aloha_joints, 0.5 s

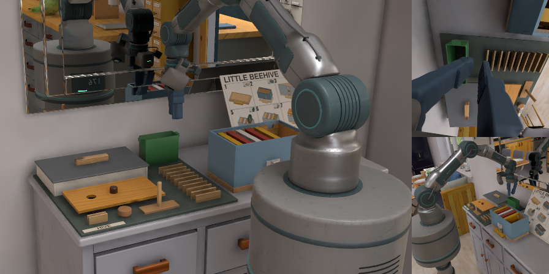R joints -1 52 73 1 60 -77, 692 16 179, -7 1 -100, -98 20 7, 14. Torso joints 306. Base. Camera -911 869 748, 81 -48 -33, -50 -86 3
[-0.021, 0.902, 1.265, 0.009, 1.040, -1.348, 0.16, 0.306, 0.000, 0.000, 0.000]

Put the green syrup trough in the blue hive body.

[-0.075, 1.003, 1.207, -0.002, 0.934, -1.504, 0.16, 0.306, 0.000, 0.000, 0.000]
